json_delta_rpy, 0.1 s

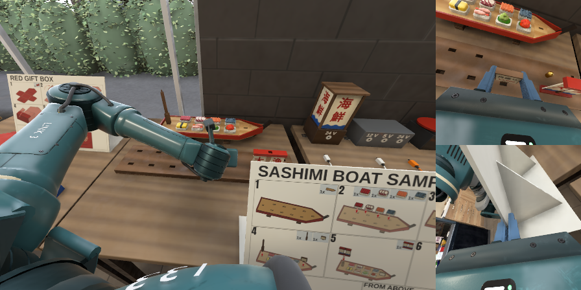R 337 -363 907, -46 77 -44, 83 21 -51, 3. L 477 158 855, 75 20 -63, 26 -97 1, 49. Base. Head 20 40. Camera 110 29 1217, 73 26 -64, 34 -94 0

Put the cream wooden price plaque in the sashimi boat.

{"right": {"grip": 0.00}, "left": {"position": {"x": 7.8, "y": -1.3, "z": 13.7}, "grip": 0.35}}
